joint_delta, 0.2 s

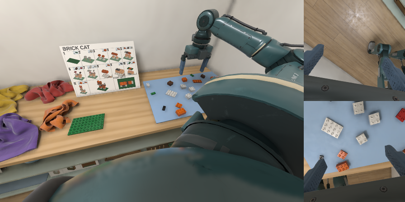R joints 88 103 -72 105 95 -106 33, 290 -540 191, 0 0 -100, -50 -86 0, 110. L joints 19 103 -6 108 106 -99 16, 336 469 225, 0 0 -100, 0 -100 0, 110. Torso joints 355. Base. Head -44 46. Camera 87 -56 464, 50 -48 -72, -69 -72 0

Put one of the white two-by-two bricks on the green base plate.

R489508484491492527479460 L499500501500500500501500 B500500500 E501500
